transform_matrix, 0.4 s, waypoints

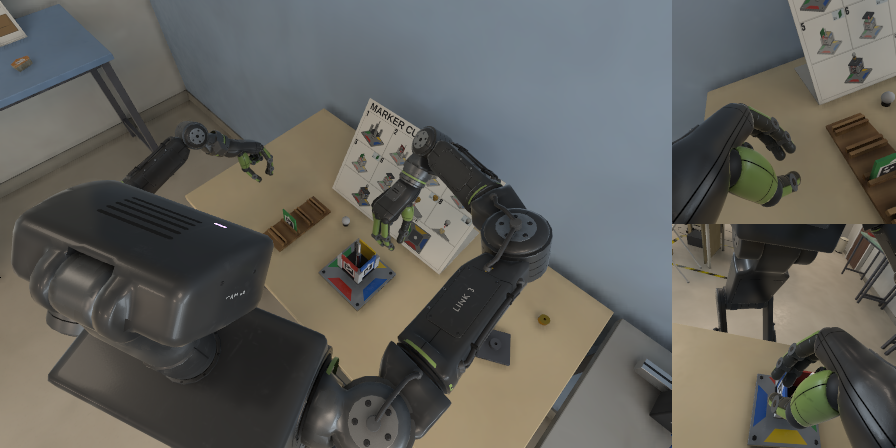R 422 -159 199, -29 -22 -93, -76 65 9, 13, tips 15 32 124, 24 61 125, 6 61 125, -10 40 65, -21 39 59. L 549 261 113, -10 -38 -92, -91 40 -6, 19, tips 15 -30 124, 24 -64 126, 7 -64 125, -10 -40 66, -21 -39 59. Base. Camera -8 -198 907, 50 21 -84, 37 -93 -1
right matrix: -0.582 -0.758 -0.294 0.422 -0.732 0.646 -0.215 -0.159 0.353 0.090 -0.931 0.199; gripper: 0.013; thumb: 0.015 0.032 0.124; index: 0.024 0.061 0.125; middle: 0.006 0.061 0.125; ring: -0.010 0.040 0.065; little: -0.021 0.039 0.059
left matrix: -0.393 -0.914 -0.104 0.549 -0.833 0.402 -0.381 0.261 0.389 -0.063 -0.919 0.113; gripper: 0.019; thumb: 0.015 -0.030 0.124; index: 0.024 -0.064 0.126; middle: 0.007 -0.064 0.125; ring: -0.010 -0.040 0.066; little: -0.021 -0.039 0.059
base: 0.000 0.000 0.000

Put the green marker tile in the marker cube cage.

right matrix: -0.844 -0.412 -0.344 0.400 -0.431 0.902 -0.025 -0.247 0.320 0.127 -0.939 0.178; gripper: 0.014; ring: -0.010 0.040 0.066; little: -0.021 0.039 0.060
left matrix: -0.393 -0.914 -0.104 0.549 -0.833 0.402 -0.381 0.261 0.390 -0.064 -0.919 0.114
